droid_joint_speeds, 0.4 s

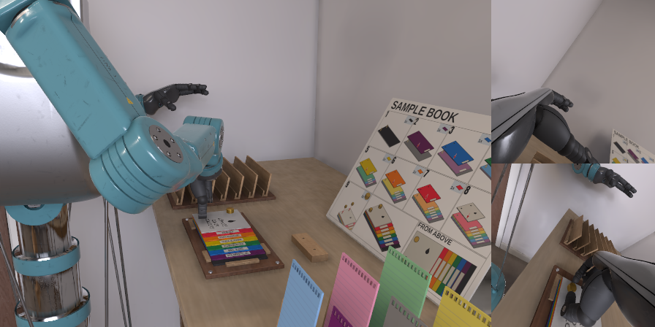R joints 32 34 -68 112 44 -54 -9, 318 -32 28, 1 0 -100, 26 96 0, 10, tips 15 29 106, 18 64 108, 7 43 65. L joints -43 43 12 121 18 26 93, 347 293 241, 54 -84 -6, -80 -49 -34, 96, tips 15 12 123, 21 -106 124, 4 -106 125. Torso joints 417. Base. Camera 151 -943 384, 27 93 -25, 96 -28 -1

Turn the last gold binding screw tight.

[0.42, -0.13, -0.25, -0.43, 1.06, -0.16, -1.44, 0.90, 0.003, -0.001, 0.000, 0.000, 0.000, 0.000, 0.000, 0.000, 0.020, -0.01, 0.00, 0.00, 0.01, 0.00, 0.00, 0.00, 0.00, 0.000, 0.000, 0.000, 0.000, 0.000, 0.000, 0.000, 0.000, 0.000, 0.000, 0.000, 0.000, 0.000]
